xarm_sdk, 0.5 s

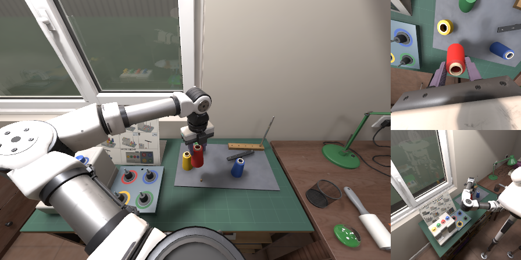R 624 -8 219, -1 -1 -100, 42 -91 1, 43. Base. Head 0 42. Camera 254 0 659, 74 0 -67, 0 -100 0
arm.set_servo_cartesian([623.6, -8.3, 219.2, 179.7, 0.5, 24.8])
arm.set_gripper_position(331)
base.move(0.0, 0.0, 0.0)
head.move(0.0, 41.9)

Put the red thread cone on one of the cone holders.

arm.set_servo_cartesian([616.6, 117.2, 238.8, 179.7, 0.3, 40.6])
arm.set_gripper_position(285)
base.move(-0.2, -0.2, 0.0)
